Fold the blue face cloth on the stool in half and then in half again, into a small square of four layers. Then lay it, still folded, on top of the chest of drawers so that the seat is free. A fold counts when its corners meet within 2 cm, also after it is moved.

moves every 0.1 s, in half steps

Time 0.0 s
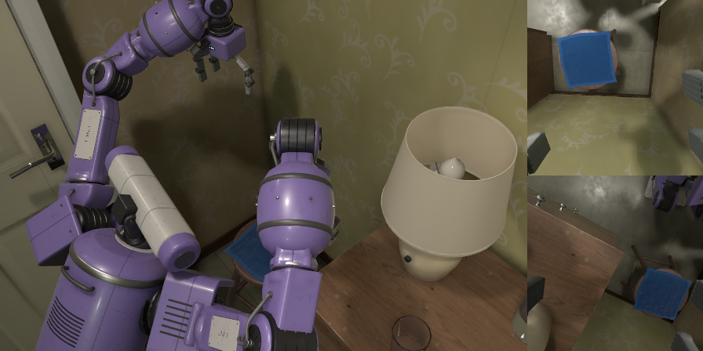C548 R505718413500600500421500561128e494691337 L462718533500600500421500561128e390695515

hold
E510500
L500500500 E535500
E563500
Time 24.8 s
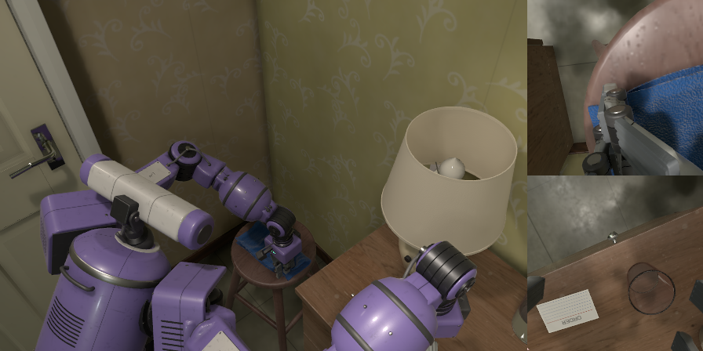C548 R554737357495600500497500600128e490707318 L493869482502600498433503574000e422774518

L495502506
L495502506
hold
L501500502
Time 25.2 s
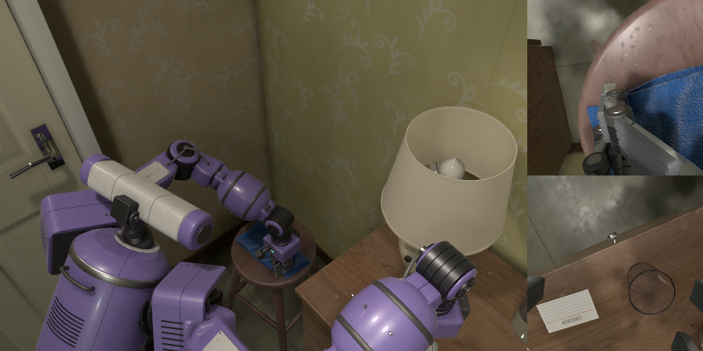C548 R554737357495600500497500600128e490707318 L492869483502600498433503574000e421774519

L503492500
L504482499502498499500
L512472499503492500500e512478499
L519470499501488502500
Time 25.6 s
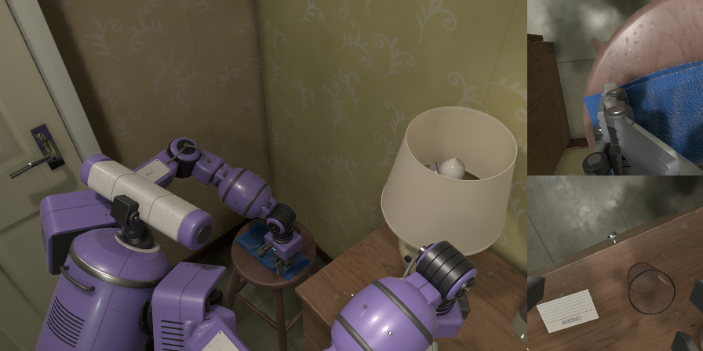C548 R554737357495600500497500600128e490707318 L494864483502600499430502571000e422772519

L528484497502486503500
L530504498502486503500
L522518499501490502500
L513520501500494500500
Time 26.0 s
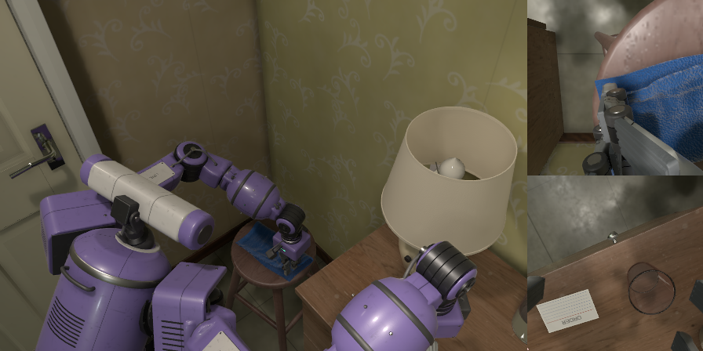C548 R554737357495600500497500600128e490707318 L499866483500600500424500565000e427773515

L506512501
hold
L500500500
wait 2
L498500497
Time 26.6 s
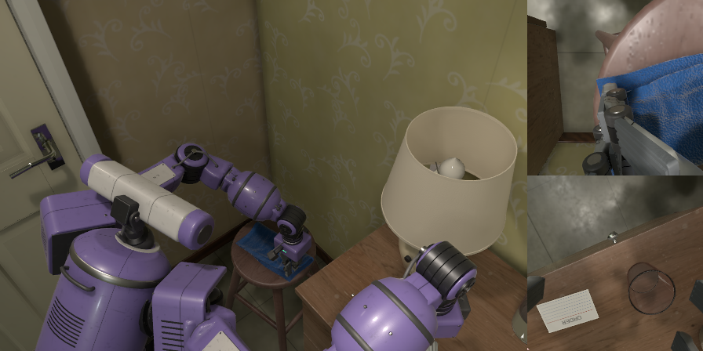C548 R554737357495600500497500600128e490707318 L499867483500600500423500564000e428774514

L496500495500500500536
L496500498
hold
hold
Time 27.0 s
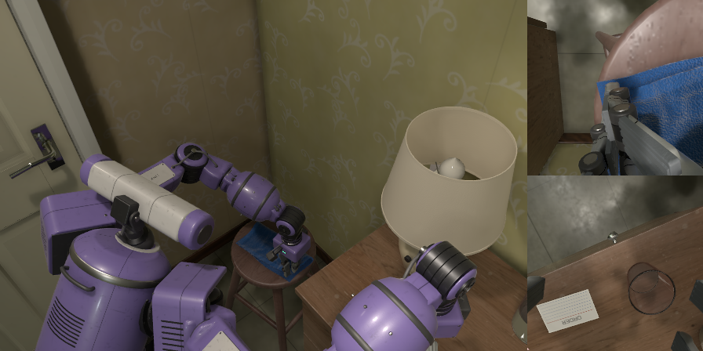C548 R554737357495600500497500600128e490707318 L499867482500600500423500564003e427774515

hold
hold
L502500499
L510496493496500495500
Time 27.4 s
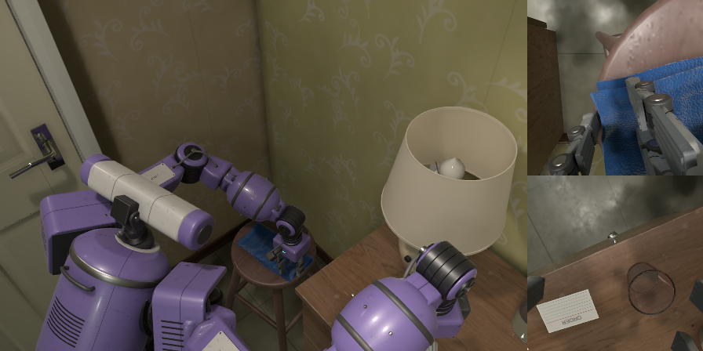C548 R554737357495600500497500600128e490707318 L499867482500600500423500564036e427774515

L518490484492500489505
L520474483489500488500
L513458488490500490513e486480515
L497450502e479468522
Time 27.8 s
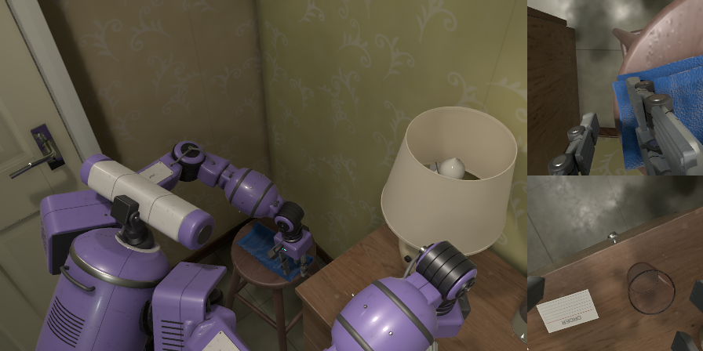C548 R554737357495600500497500600128e490707318 L503861479508599493424511564037e425772517

L476448525499500498521e467466529
L453460544500502500500e448470537
L437474560501502502508e433472541
L430480568501502504500e428476537
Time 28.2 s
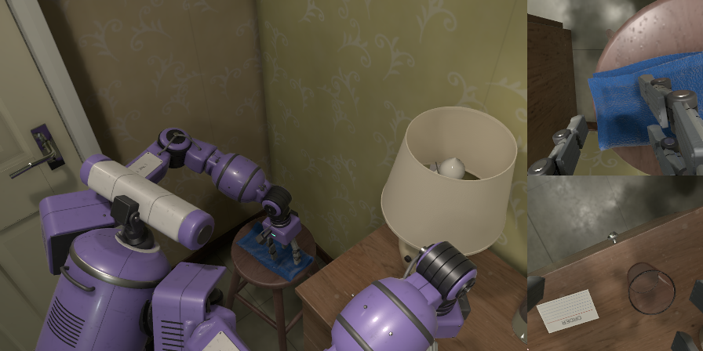C548 R554737357495600500497500600128e490707318 L493852488509599493424511564066e414765525

L430478568500504503511e426474534
L429480566501504502500
L429480566502502503511
L430480568502502503500
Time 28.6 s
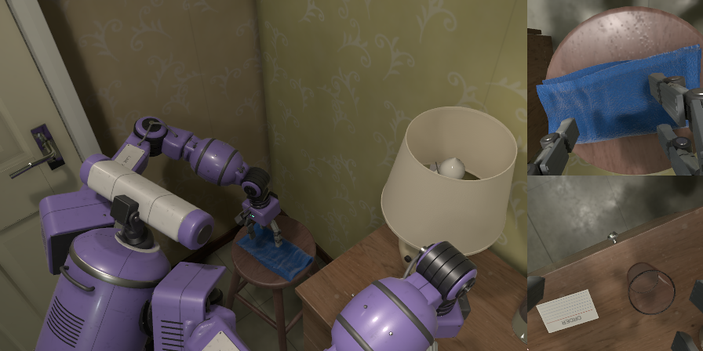C548 R554737357495600500497500600128e490707318 L477847503507600494426509566085e397760531

L434480565502502503506e430472516
L444484553501502504500
L461488538
L478494521
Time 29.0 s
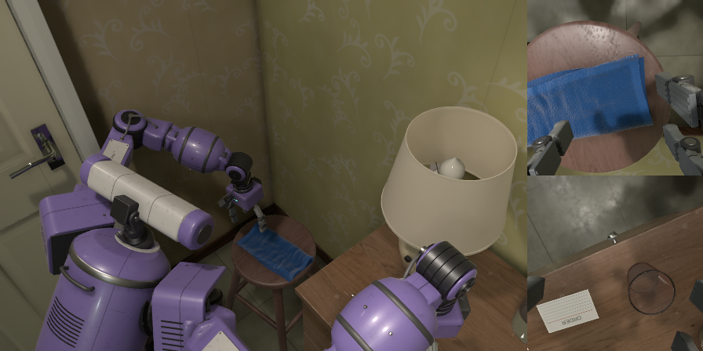C548 R554737357495600500497500600128e490707318 L465844515506600495427508568090e383755534

hold
hold
hold
hold
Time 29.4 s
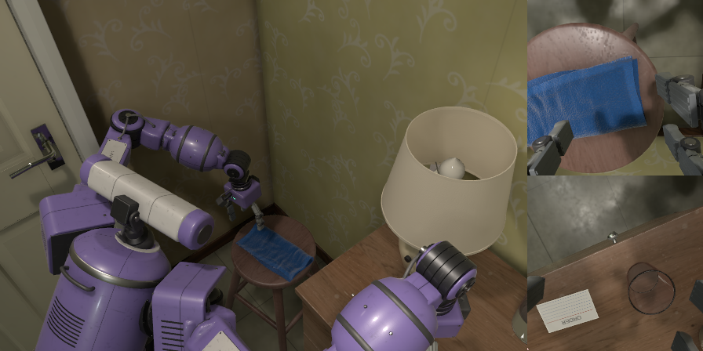C548 R554737358495600500497500600128e490707318 L464843516505600495427507567090e383755534

hold
L495516504500500497460
L489534508500500497460
L481556514499500496460
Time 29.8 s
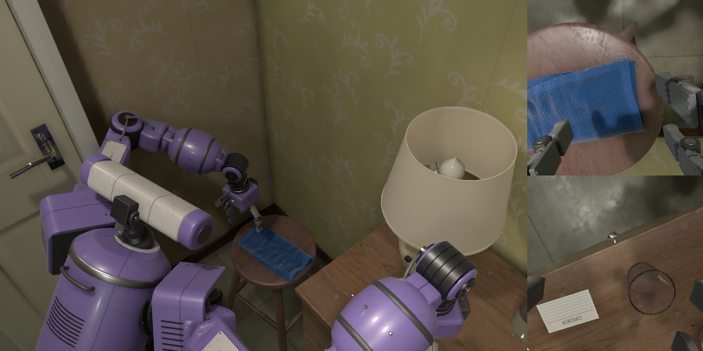C548 R554737357495600500497500600128e490707318 L463848517507600495427508568089e381757534

L478568518500500493500
L501496502500500500461
L500500500
hold
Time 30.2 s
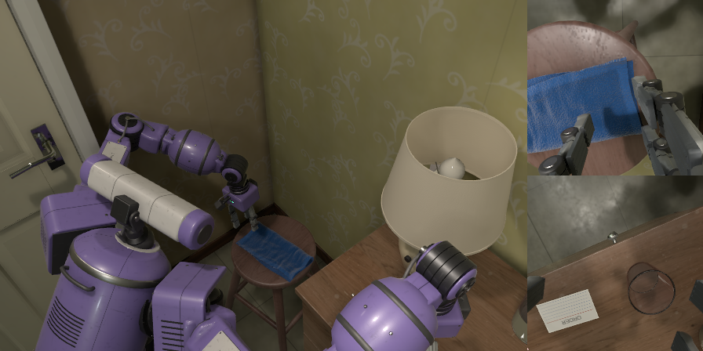C548 R554737357495600500497500600128e490707318 L463849517507600495427508568045e381758534

hold
hold
hold
Le506480501
Le517458500
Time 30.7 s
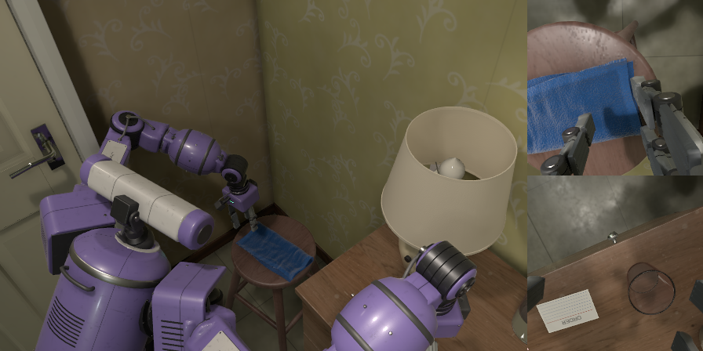C548 R554737357495600500497500600128e490707318 L463850517507600495427508568046e381757534

Le523450498
Le522448496
Le524448495
Le527448493
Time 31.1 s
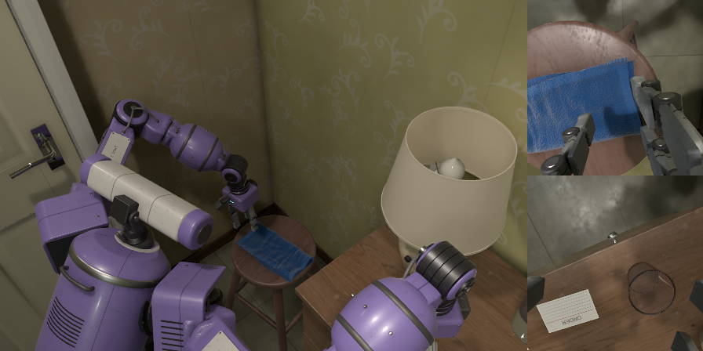C548 R554737357495600500497500600128e490707318 L463850517507600495427509568046e387745533

Le530450491
Le535450487
Le534452485
Le522466489
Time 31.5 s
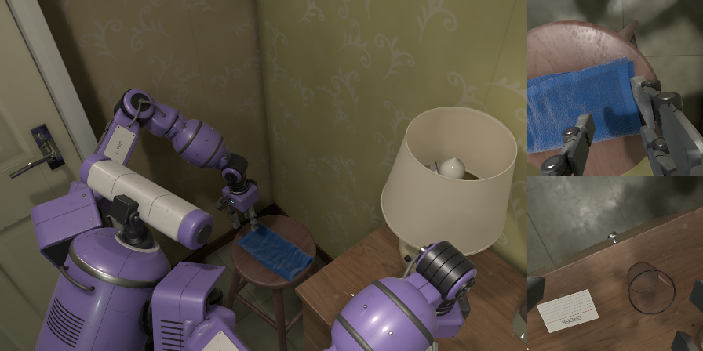C548 R554737357495600500497500600128e490707318 L463849517507600495427509567046e394735531

R500500500
hold
hold
hold
L492518503500500497500
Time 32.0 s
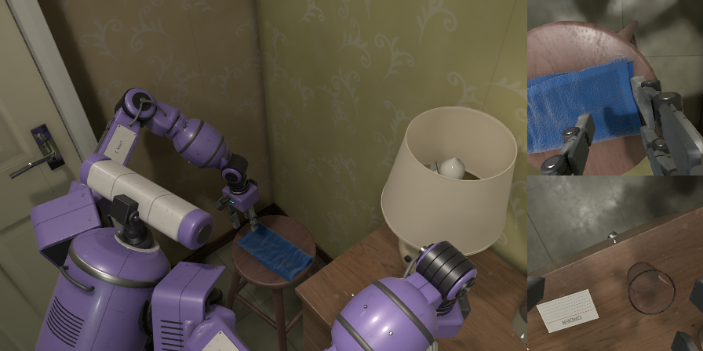C548 R554737357495600500497500600128e490707318 L463849517507600495427508568046e395733530

L486538508501500494500e477538512
L482558513498500494500e475548513
L482568513498500494500
L489564508
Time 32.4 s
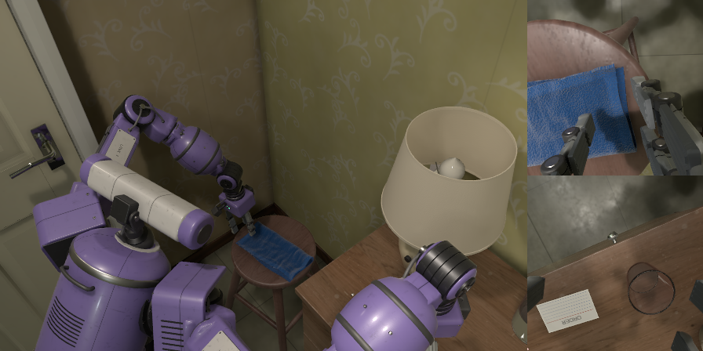C548 R554737357495600500497500600128e490707318 L459861519511599494427512568046e392742532

L494556502
L500538500
L500522500
L500512500
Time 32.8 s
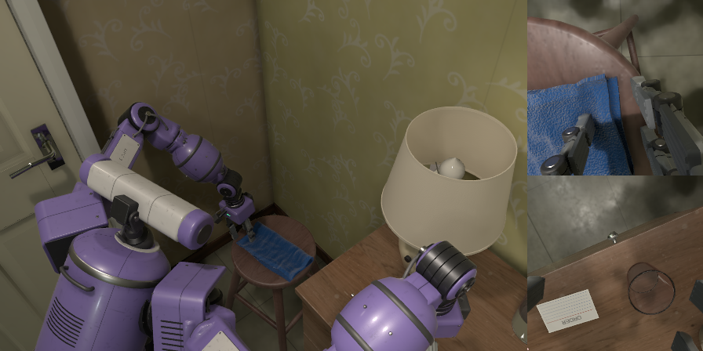C548 R554737357495600500497500600128e490707318 L459869520511599494427512568045e393748532

L499512498500500497491
L500510497
hold
hold
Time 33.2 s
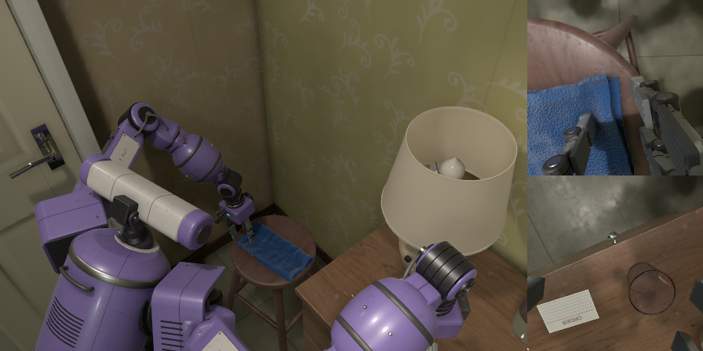C548 R554737357495600500497500600128e490707318 L459869520510599495427511568038e394748532

hold
hold
L504510495500500497491
L507510493
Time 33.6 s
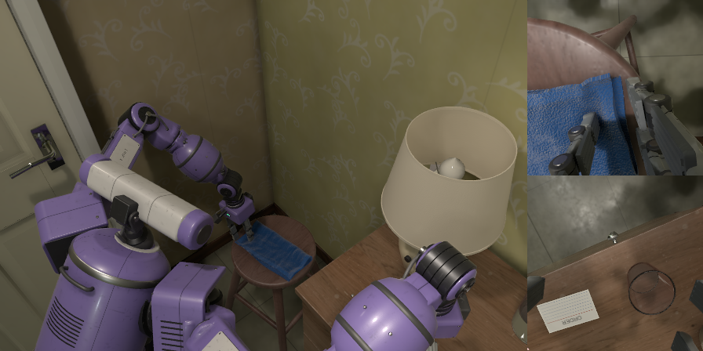C548 R554737357495600500497500600128e490707318 L459869520510599495428511568030e394748532

L509508491498500497490
L510506490498498497490
L507504493500498497490
L509504491502500499500
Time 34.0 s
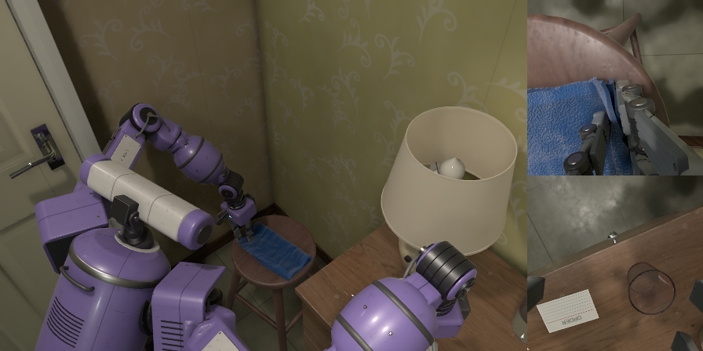C548 R554737357495600500497500600128e490707318 L461869518512599494428513568011e395749532

L509504491500500500494e515498497
L507504490500500500495
L506504491
L505504494
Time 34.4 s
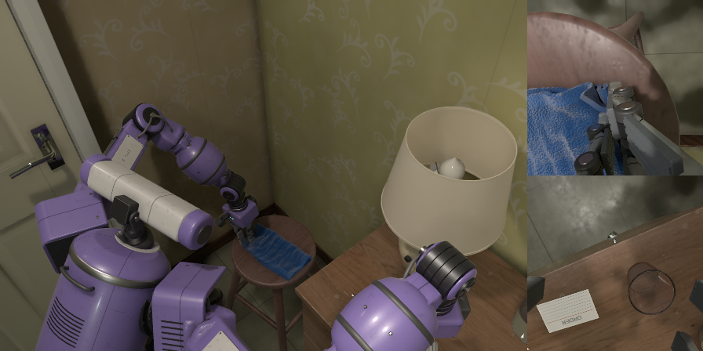C548 R554737357495600500497500600128e490707318 L462870516512599495428512568002e397748532

L505504494
hold
L504496495
L505480494
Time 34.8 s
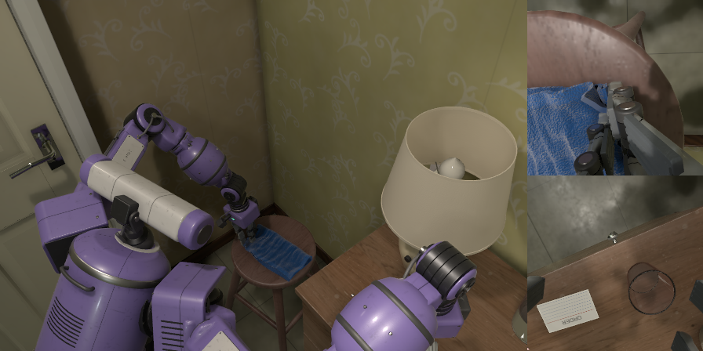C548 R554737357495600500497500600128e490707318 L463869516512599495428512568003e398748531

L513462488501500502500
L525446480502500503500
L533442471502500506500e531462488
L538448467502500506500e538468485
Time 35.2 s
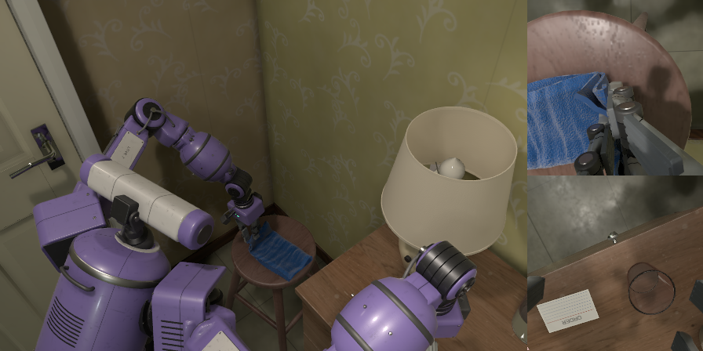C548 R554737357495600500497500600128e490707318 L468859511510599496427510568002e401741530

L543460461502500506500e548476480
L552472455502500506500e555486477
L555484453504500505500e566498472
L555496453504500505500e567504469
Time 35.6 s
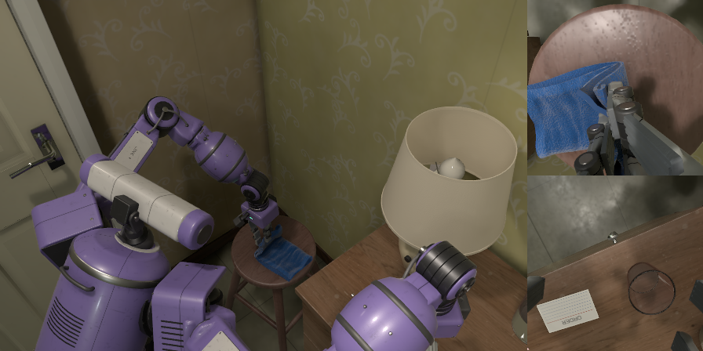C548 R554737357495600500497500600128e490707318 L479852502505600498427505568002e413738525

L555506453501500504500e565512468
L552516455501500504500
L543526464502500503500
L536530471
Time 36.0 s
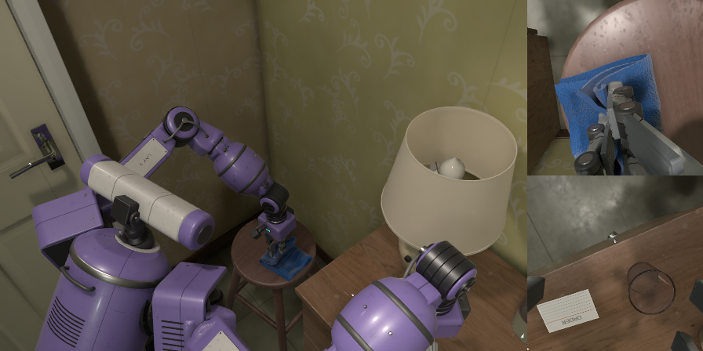C548 R554737357495600500497500600128e490707318 L490855493502600499427502568002e427742518

L527532476501500502500
L522536479
L518534484
L513526491
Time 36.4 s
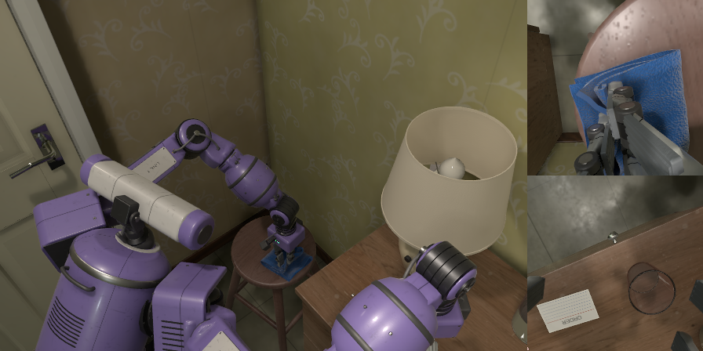C548 R554737357495600500497500600128e490707318 L495863488500600500427500568002e433750513

L508516494e513508488
L503508498e509498491
Le503500498
hold
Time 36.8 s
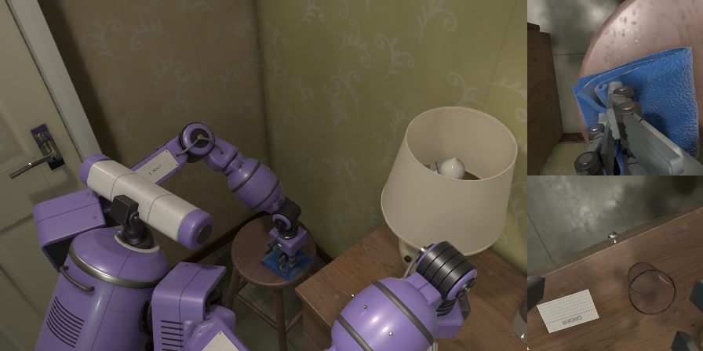C548 R554737357495600500497500600128e490707318 L496865487501600500427501568002e435751512

hold
hold
hold
L500500500501500502500
hold
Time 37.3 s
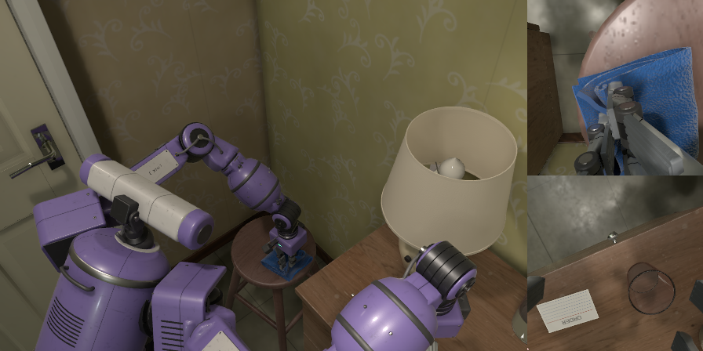C548 R554737357495600500497500600128e490707318 L496865487500600500427500568002e435751512

L500500500500500500500
L500500500
hold
L500500497
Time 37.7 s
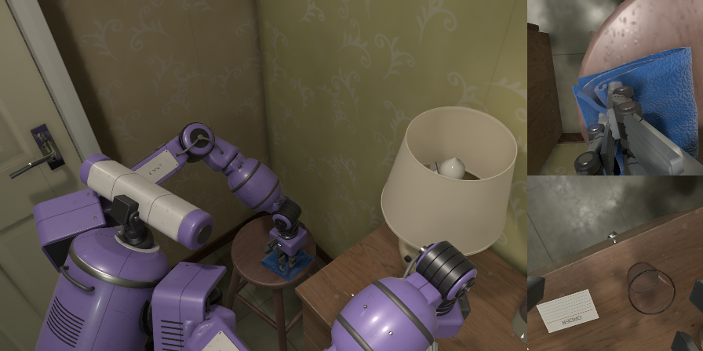C548 R554737357495600500497500600128e490707318 L496865487500600500427500568002e435751512

L504500495
L504500492500500500536
hold
hold
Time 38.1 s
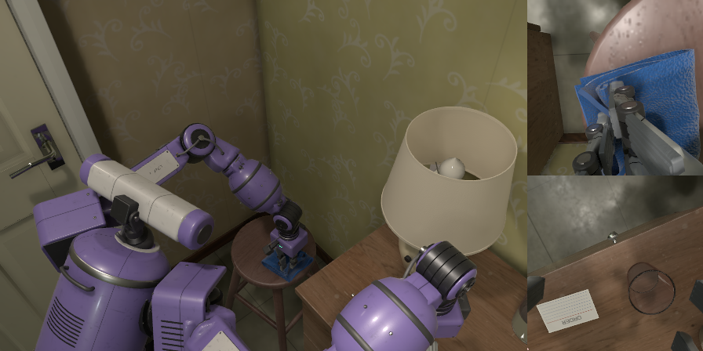C548 R554737357495600500497500600128e490707318 L497865486500600500427500568010e436751511

hold
hold
hold
L503500498499500498500
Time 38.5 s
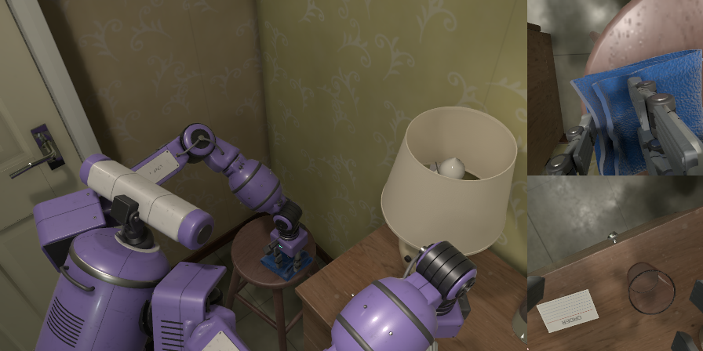C548 R554737357495600500497500600128e490707318 L497865486500600500427500568038e436751511

L510498490498500497500
L520494483494500495500
L530490473490500490500
L531482471489500488506
